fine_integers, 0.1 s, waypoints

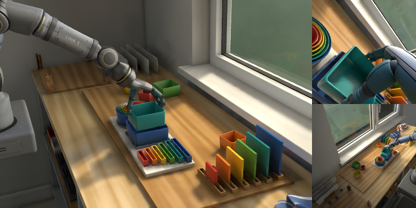R 513 -165 128, 3 -5 -100, 100 -3 4, 81, tips 13 -14 101, 18 93 103, 4 91 105. Base. Camera 123 -1283 651, 33 86 -39, 93 -37 -4
51271,-16528,12767,22132,21421,-168,8060,1290,-1405,10109,1816,9269,10275,368,9128,10486,0,0,0

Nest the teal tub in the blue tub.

51449,-16323,11803,22328,21521,-169,7866,1115,-368,10307,1786,7990,10692,387,8110,10593,-4,-50,0
